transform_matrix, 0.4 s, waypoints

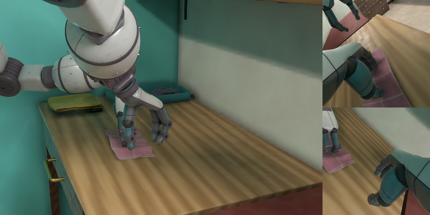R 566 -161 119, -1 -1 -100, 94 34 -1, 62, tips 21 17 153, 30 99 155, 6 99 155. L 569 109 26, 1 0 -100, 4 100 0, 62, tips 21 -17 153, 30 -99 155, 6 -99 154. Base. Camera 288 -1158 543, 30 91 -30, 95 -31 1
right matrix: -0.345 0.939 -0.006 0.566 0.939 0.345 -0.008 -0.161 -0.005 -0.008 -1.000 0.119; gripper: 0.062; thumb: 0.021 0.017 0.153; index: 0.030 0.099 0.155; middle: 0.006 0.099 0.155
left matrix: -0.999 0.035 0.005 0.569 0.035 0.999 0.002 0.109 -0.005 0.003 -1.000 0.026; gripper: 0.062; thumb: 0.021 -0.017 0.153; index: 0.030 -0.099 0.155; middle: 0.006 -0.099 0.154
base: 0.000 0.000 0.000

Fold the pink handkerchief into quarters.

right matrix: -0.345 0.939 -0.006 0.565 0.939 0.345 -0.007 -0.162 -0.005 -0.008 -1.000 0.119; thumb: 0.021 0.016 0.153; middle: 0.006 0.100 0.154
left matrix: -0.999 0.033 0.006 0.569 0.033 0.999 0.004 0.109 -0.006 0.004 -1.000 0.014; index: 0.030 -0.098 0.155
base: 0.000 0.001 0.000
